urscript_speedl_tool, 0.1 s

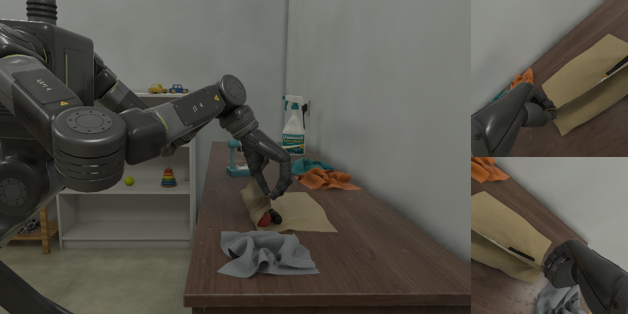R 73 220 783, -4 100 0, 100 4 4, 0, tips 16 45 121, 21 61 125, 4 56 125, -13 55 121, -27 56 109. L 58 235 1045, -4 100 0, -100 -4 -4, 0, tips 15 -42 125, 22 -55 127, 3 -48 126, -13 -47 122, -27 -49 110. Base. Camera 1108, 0 18 98, 100 -1 0

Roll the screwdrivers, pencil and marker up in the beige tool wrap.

speedl(in_tool([-0.002, 0.038, 0.017, 0.10, -0.03, 0.00]), a=5) # right
rq_move(255) # right
set_thumb([0.000, 0.000, 0.000]) # right
set_index([0.000, 0.000, 0.000]) # right
set_middle([0.000, 0.000, 0.000]) # right
set_ring([0.000, 0.000, 0.000]) # right
set_little([0.000, 0.000, 0.000]) # right
speedl(in_tool([0.003, -0.034, 0.016, -0.03, 0.03, 0.00]), a=5) # left
rq_move(255) # left
set_thumb([0.000, 0.000, 0.000]) # left
set_index([0.000, 0.000, 0.000]) # left
set_middle([0.000, 0.000, 0.000]) # left
set_ring([0.000, 0.000, 0.000]) # left
set_little([0.000, 0.000, 0.000]) # left
set_base([0.000, 0.000, 0.00])
